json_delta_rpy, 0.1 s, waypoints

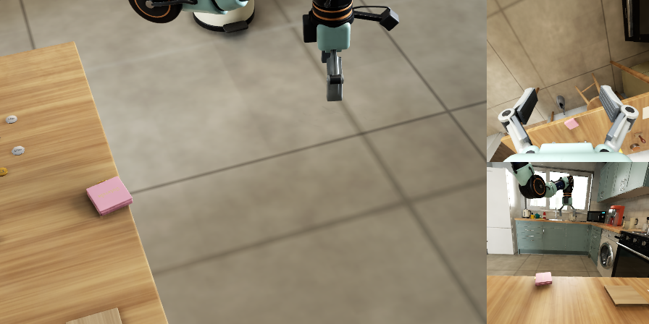R 411 -318 1035, 4 -6 -100, -31 -95 5, 96. Base. Camera -71 -1280 1938, 22 66 -72, 95 -33 -1

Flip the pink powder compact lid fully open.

{"arm": {"position": {"x": 0.1, "y": -0.4, "z": 0.1}, "rotation": {"roll": -0.2, "pitch": 0.1, "yaw": 0.0}}, "base": {"forward": 34.1, "left": 34.0, "turn_left": -5.9}}
